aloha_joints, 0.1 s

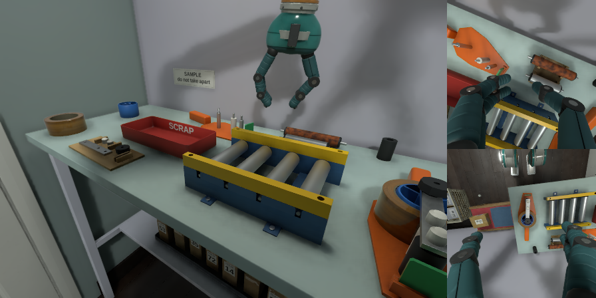R joints 132 51 -69 109 113 -98 0, 408 -33 268, 0 0 -100, 0 100 0, 126, tips 0 -75 146, 12 74 147, -12 74 147. L joints 107 65 -74 94 -95 89 -14, 578 226 102, 9 12 -99, 38 -92 -7, 34, tips 0 26 145, 12 -25 147, -12 -25 147. Torso joints 362. Base. Camera 165 56 192, 72 55 -42, 61 -79 0
[1.874, 1.129, -1.298, 1.640, -1.661, 1.549, -0.240, 0.27, 0.000, 0.026, 0.145, 0.012, -0.025, 0.147, -0.012, -0.025, 0.147, 2.303, 0.896, -1.204, 1.908, 1.969, -1.703, 0.002, 1.00, 0.000, -0.075, 0.146, 0.012, 0.074, 0.147, -0.012, 0.074, 0.147, 0.362, 0.000, 0.000, 0.000]

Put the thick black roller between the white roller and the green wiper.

[1.872, 1.071, -1.272, 1.608, -1.672, 1.532, 0.103, 0.27, 0.000, 0.026, 0.145, 0.012, -0.025, 0.147, -0.012, -0.025, 0.147, 2.303, 0.896, -1.204, 1.908, 1.969, -1.702, 0.002, 1.00, 0.000, -0.075, 0.146, 0.012, 0.074, 0.147, -0.012, 0.074, 0.147, 0.362, 0.000, 0.000, 0.000]
